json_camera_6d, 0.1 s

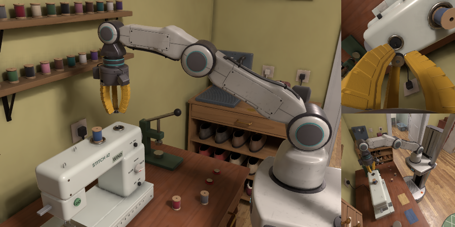R -174 -9 951, -3 92 39, -73 25 -64, 19. Camera 702, 1 -92 -38
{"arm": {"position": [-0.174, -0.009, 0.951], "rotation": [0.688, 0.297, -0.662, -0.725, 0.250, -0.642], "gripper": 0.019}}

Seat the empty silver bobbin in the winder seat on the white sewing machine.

{"arm": {"position": [-0.173, 0.000, 0.955], "rotation": [0.688, 0.298, -0.662, -0.725, 0.250, -0.642], "gripper": 0.015}}
